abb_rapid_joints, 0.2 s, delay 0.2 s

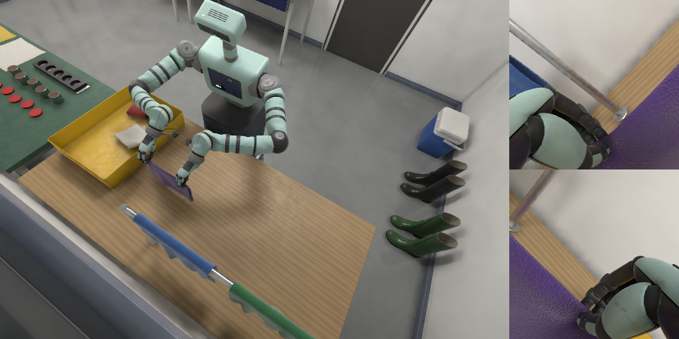R joints 80 36 -50 97 62 -108 102, 638 -67 951, 25 -2 -97, 97 -7 25, 1, tips 13 34 103, 18 48 105, 4 48 104. L joints 88 55 -67 100 65 -79 91, 652 128 952, 25 -2 -97, -97 7 -25, 2, tips 13 -35 102, 17 -49 104, 4 -50 104. Torso joints 176. Base. Camera 954 526 1832, -50 -17 -85, -47 88 10
T_ROB_R: MoveAbsJ [79.7,36.5,-50.2,96.9,61.7,-108.1,102.1], vmax, fine, tool0;
T_ROB_R: g_MoveTo 0.7;
T_ROB_R: Set_thumb [13.5,34.5,103.1];
T_ROB_R: Set_index [18.3,48.0,104.8];
T_ROB_R: Set_middle [3.7,47.6,103.9];
T_ROB_L: MoveAbsJ [88.3,55.4,-66.9,99.7,65.0,-78.8,90.8], vmax, fine, tool0;
T_ROB_L: g_MoveTo 1.5;
T_ROB_L: Set_thumb [12.9,-35.5,102.0];
T_ROB_L: Set_index [17.1,-49.4,104.2];
T_ROB_L: Set_middle [4.1,-49.8,104.0];
Set_torso [176.0];
Set_base [0.0,0.0,0.0];

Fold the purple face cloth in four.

T_ROB_R: MoveAbsJ [77.0,35.7,-52.7,102.9,53.1,-108.3,106.6], vmax, fine, tool0;
T_ROB_R: g_MoveTo 0.0;
T_ROB_R: Set_thumb [14.7,46.1,98.3];
T_ROB_R: Set_index [17.2,38.1,100.8];
T_ROB_R: Set_middle [3.8,45.2,102.8];
T_ROB_L: MoveAbsJ [83.2,59.7,-66.4,109.0,54.4,-79.5,98.9], vmax, fine, tool0;
T_ROB_L: g_MoveTo 0.0;
T_ROB_L: Set_thumb [14.3,-44.3,98.3];
T_ROB_L: Set_index [16.9,-41.4,101.2];
T_ROB_L: Set_middle [4.1,-47.1,102.9];
Set_base [0.0,-0.2,0.0];
